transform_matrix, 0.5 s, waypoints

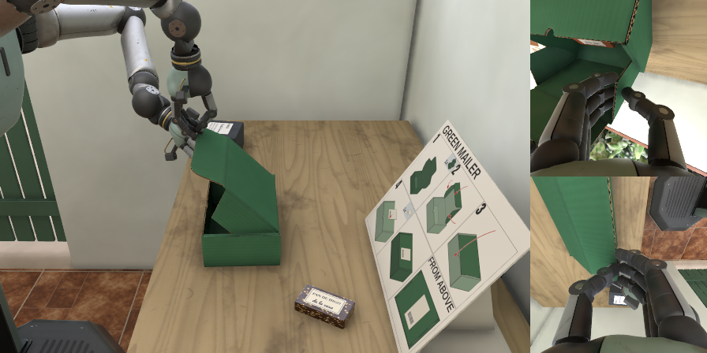R 527 65 1018, 3 12 -99, -100 -6 -4, 0, tips 0 -7 145, 23 4 147, 0 7 146, -23 3 146. L 574 123 917, 82 -39 -42, 34 92 -19, 6, tips 0 13 144, 23 -10 146, 0 -11 147, -23 -12 147. Base. Camera 717 -919 1465, -3 87 -50, 100 4 0
right matrix: 0.063 -0.998 0.031 0.527 -0.992 -0.059 0.115 0.065 -0.113 -0.038 -0.993 1.018; gripper: 0.000; thumb: 0.000 -0.007 0.145; index: 0.023 0.004 0.147; middle: 0.000 0.007 0.146; ring: -0.023 0.003 0.146
left matrix: -0.465 0.340 0.817 0.574 -0.012 0.921 -0.390 0.123 -0.885 -0.191 -0.424 0.917; gripper: 0.006; thumb: 0.000 0.013 0.144; index: 0.023 -0.010 0.146; middle: 0.000 -0.011 0.147; ring: -0.023 -0.012 0.147
base: 0.000 0.000 0.000

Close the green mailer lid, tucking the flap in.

right matrix: 0.063 -0.998 0.023 0.526 -0.992 -0.060 0.115 0.066 -0.113 -0.030 -0.993 1.019; thumb: 0.000 -0.001 0.142; index: 0.023 0.000 0.146; middle: 0.000 0.004 0.145; ring: -0.023 0.002 0.145
left matrix: -0.622 0.526 0.581 0.569 -0.020 0.730 -0.683 0.173 -0.783 -0.436 -0.443 0.939; gripper: 0.050; thumb: 0.000 0.036 0.145; index: 0.023 -0.033 0.146; middle: 0.000 -0.033 0.146; ring: -0.023 -0.033 0.147
